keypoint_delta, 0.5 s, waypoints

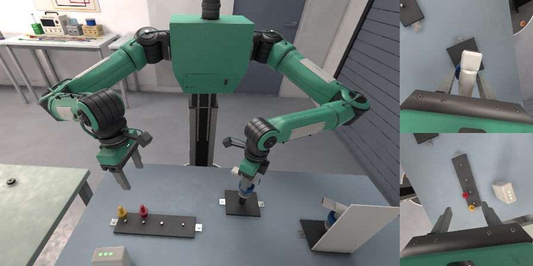R -176 432 356, 14 99 -3, -21 -1 -98, 66. L 176 542 426, 0 100 0, 57 0 82, 49. Camera 676, 1 62 79, 100 -2 0

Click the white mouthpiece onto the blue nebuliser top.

R500500500 L500453501500501500501501500
